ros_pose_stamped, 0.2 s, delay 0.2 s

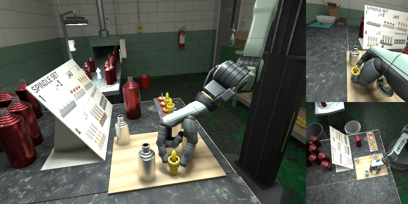R 702 372 61, 26 37 -89, 82 -58 0, 15, tips 19 32 149, 20 80 150, 8 53 89, -13 48 79. Base. Camera 849 704 391, -25 -88 -41, -96 29 -4
pose: {position: {x: 0.7017, y: 0.3716, z: 0.0610}, orientation: {x: -0.863, y: -0.448, z: -0.207, w: 0.109}}
gripper: {position: 0.0146}
thumb: {thumb_x: 0.0191, thumb_y: 0.0325, thumb_z: 0.1489}
index: {index_x: 0.0202, index_y: 0.0797, index_z: 0.1504}
middle: {middle_x: 0.0084, middle_y: 0.0526, middle_z: 0.0891}
ring: {ring_x: -0.0134, ring_y: 0.0483, ring_z: 0.0793}
base: {forward: 0.0000, left: 0.0000, turn_left: 0.000}

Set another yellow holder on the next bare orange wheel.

pose: {position: {x: 0.7019, y: 0.3710, z: 0.0689}, orientation: {x: -0.863, y: -0.447, z: -0.207, w: 0.109}}
gripper: {position: 0.0000}
thumb: {thumb_x: 0.0215, thumb_y: 0.0540, thumb_z: 0.1425}
index: {index_x: 0.0240, index_y: 0.0584, index_z: 0.1440}
middle: {middle_x: 0.0084, middle_y: 0.0526, middle_z: 0.0851}
ring: {ring_x: -0.0134, ring_y: 0.0483, ring_z: 0.0753}
base: {forward: -0.0002, left: 0.0000, turn_left: 0.000}
